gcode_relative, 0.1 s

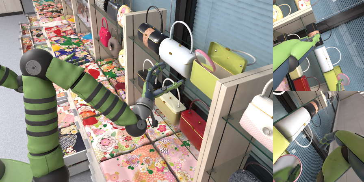R 475 -553 1478, 60 -61 52, 72 69 -1, 118, tips 15 -27 141, 23 110 144, 6 111 143. L 450 -140 1425, 5 -98 17, -100 -4 7, 31, tips 63 -122 85, 27 -162 112, 4 -174 119. Camera -285 -681 1935, 77 28 -58, 34 -94 0

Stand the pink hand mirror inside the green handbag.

T2 G91 G1 X0.0 Y0.0 Z0.0 A0.0 B0.0 C0.0 S31.4
